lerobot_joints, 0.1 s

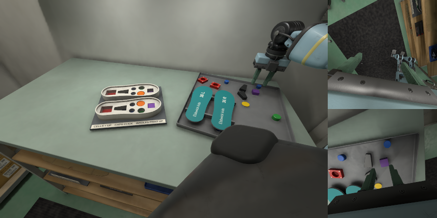R joints 118 99 -84 72 -91 95 34, 308 -749 69, 0 1 -100, -87 -49 0, 38. L joints 38 121 14 99 125 -106 16, 358 480 320, 0 0 -100, 0 -100 0, 110. Torso joints 377. Base. Head -41 44. Camera 187 -54 423, 54 -48 -69, -66 -75 0
{"right_j1.pos": 117.7, "right_j2.pos": 98.5, "right_j3.pos": -83.5, "right_j4.pos": 71.6, "right_j5.pos": -90.8, "right_j6.pos": 95.3, "right_j7.pos": 33.6, "right_grip.pos": 34, "left_j1.pos": 37.9, "left_j2.pos": 120.8, "left_j3.pos": 14.3, "left_j4.pos": 98.8, "left_j5.pos": 125.2, "left_j6.pos": -105.8, "left_j7.pos": 15.5, "left_grip.pos": 100, "t1.pos": 377.1, "forward.pos": 0.0, "left.pos": 0.0, "turn_left.pos": 0.0, "pan.pos": -41.5, "tilt.pos": 43.7}

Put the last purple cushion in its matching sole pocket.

{"right_j1.pos": 116.4, "right_j2.pos": 99.0, "right_j3.pos": -85.1, "right_j4.pos": 70.6, "right_j5.pos": -89.8, "right_j6.pos": 92.5, "right_j7.pos": 32.5, "right_grip.pos": 34, "left_j1.pos": 37.9, "left_j2.pos": 120.8, "left_j3.pos": 14.3, "left_j4.pos": 98.8, "left_j5.pos": 125.2, "left_j6.pos": -105.9, "left_j7.pos": 15.5, "left_grip.pos": 100, "t1.pos": 377.0, "forward.pos": -0.1, "left.pos": 0.0, "turn_left.pos": 0.0, "pan.pos": -41.4, "tilt.pos": 43.7}
